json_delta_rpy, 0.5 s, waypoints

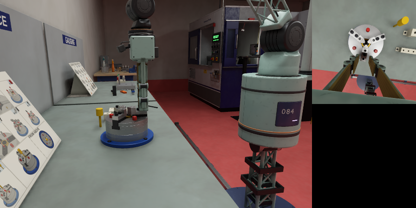R 194 -686 135, 0 0 -100, -100 0 0, 42. Camera 977 -755 307, -96 15 -22, 15 99 -1

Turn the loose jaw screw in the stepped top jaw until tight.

{"arm": {"position": {"x": -0.1, "y": 0.3, "z": -11.2}, "rotation": {"roll": 0.1, "pitch": 0.0, "yaw": 0.0}}}
